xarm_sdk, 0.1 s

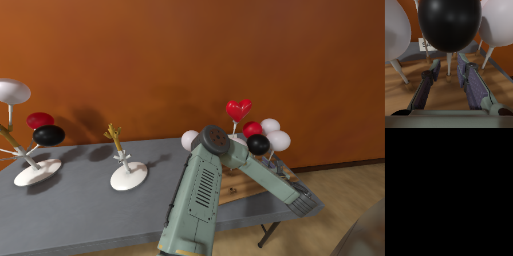R 473 -584 149, 85 -46 -25, -47 -88 1, 34. Base. Camera 234 -45 644, 74 -42 -52, -50 -87 0
arm.set_servo_cartesian([472.6, -584.1, 148.7, 178.8, -75.4, -27.2])
arm.set_gripper_position(243)
base.move(0.0, 0.0, 0.0)

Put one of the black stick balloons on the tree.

arm.set_servo_cartesian([477.5, -584.7, 147.5, 179.0, -75.4, -27.4])
base.move(0.0, -0.1, 0.0)
